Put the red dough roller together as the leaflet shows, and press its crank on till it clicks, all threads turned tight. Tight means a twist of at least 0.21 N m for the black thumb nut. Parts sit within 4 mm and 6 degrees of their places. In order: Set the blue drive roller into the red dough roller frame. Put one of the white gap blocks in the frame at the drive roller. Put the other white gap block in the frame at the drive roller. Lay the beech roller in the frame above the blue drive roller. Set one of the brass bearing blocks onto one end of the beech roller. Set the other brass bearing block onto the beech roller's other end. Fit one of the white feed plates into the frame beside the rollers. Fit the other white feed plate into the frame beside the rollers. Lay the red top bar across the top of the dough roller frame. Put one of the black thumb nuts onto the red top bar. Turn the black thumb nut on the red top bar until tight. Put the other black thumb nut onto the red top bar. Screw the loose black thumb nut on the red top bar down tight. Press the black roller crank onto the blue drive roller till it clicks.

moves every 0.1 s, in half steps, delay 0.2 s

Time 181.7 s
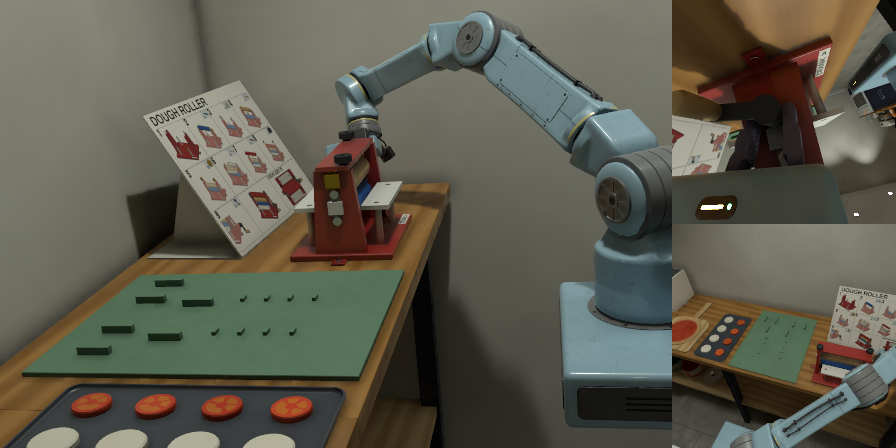C516 R505599643502583444596483478025e560537616

hold
R500496500
R500498496500502500510
R500498496500502500508
hold
R501496498
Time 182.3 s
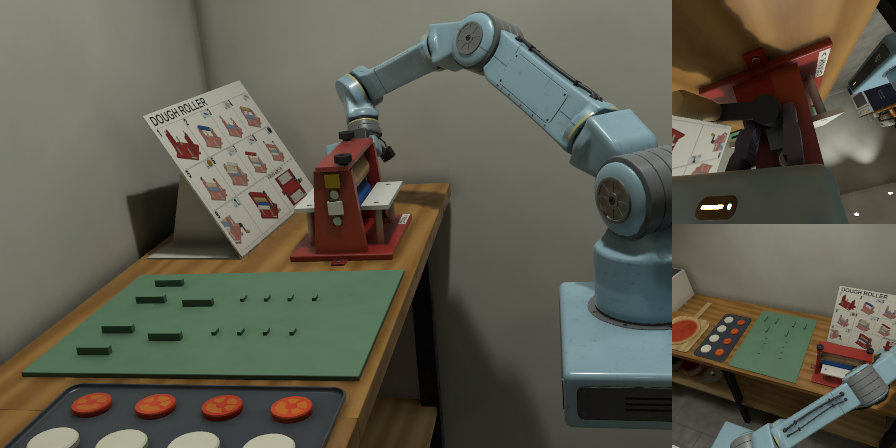C516 R505599643501583444596483477025e560536616

hold
hold
hold
hold
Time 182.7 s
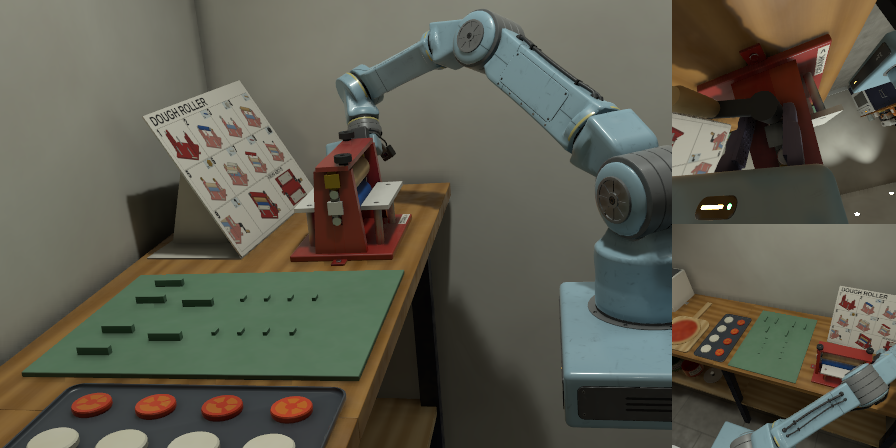C516 R505599642501583444596483477033e560536616

R501486507
R500470515
R496470524510496498500
R491480533523494492500
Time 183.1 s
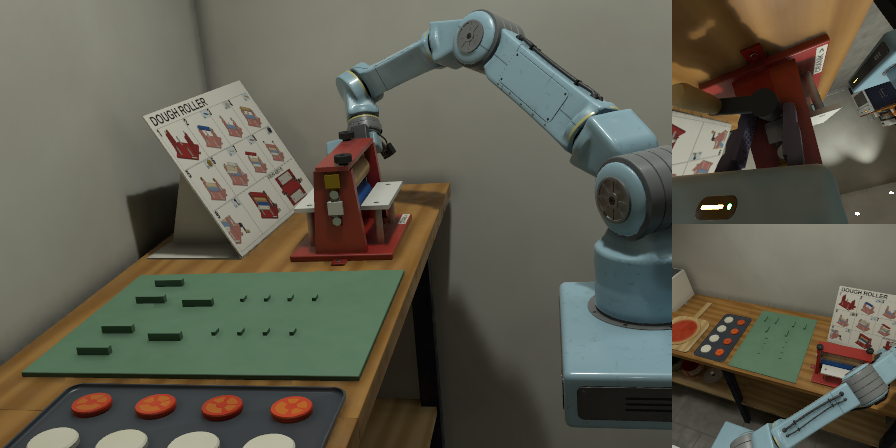C516 R505597644501583444596483477033e560536616

R484492539538492487500
R481502542545490486500
R485512531535492489500
R493522517520494493500
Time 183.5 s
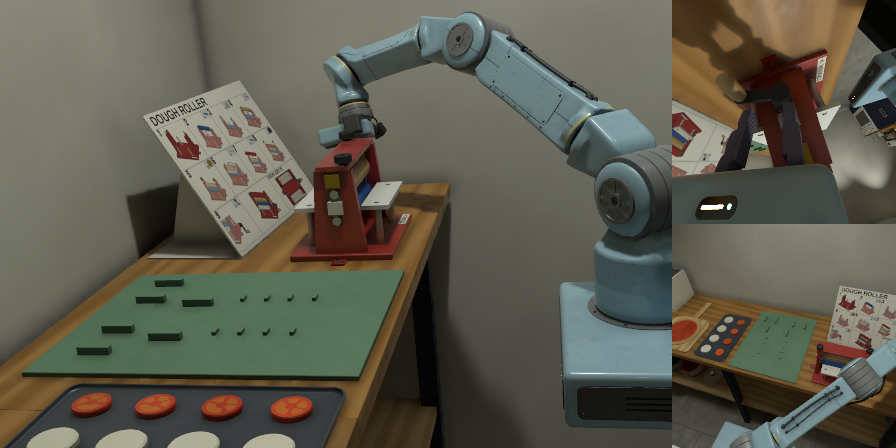C516 R502593652511594467596481478033e553536612

R504534506510498498500
R509542499
R512544498
R512542496
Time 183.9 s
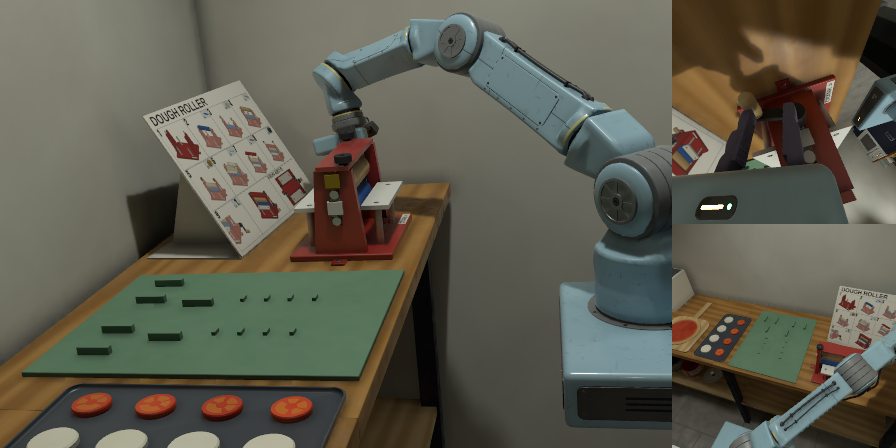C516 R502600654514596476596480478033e552536611

R519538495
R528532494
R531524493
R526514494
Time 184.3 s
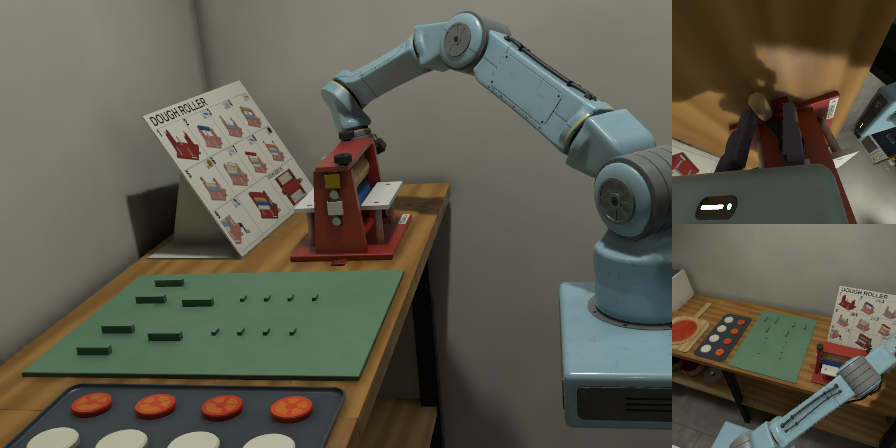C516 R505608654514596476596480478033e554536613

hold
R504502500
hold
hold
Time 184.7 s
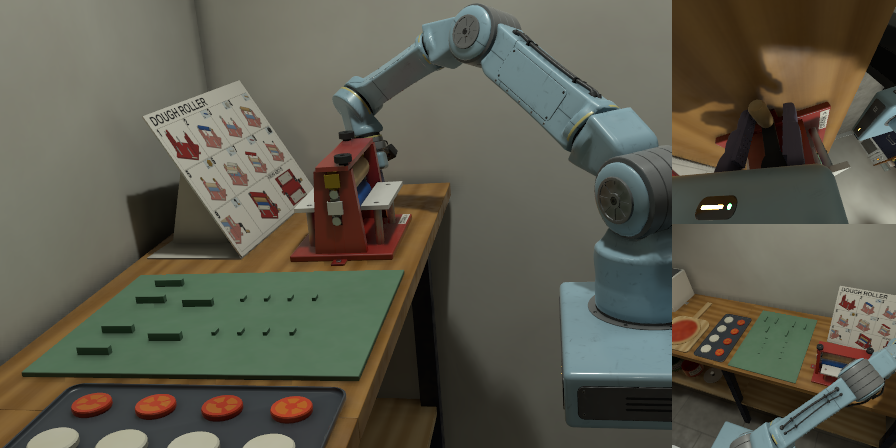C516 R510610653514596476596481478033e558533613

R496482505
R494464510
R502446512502500501500
R515432511504500502500
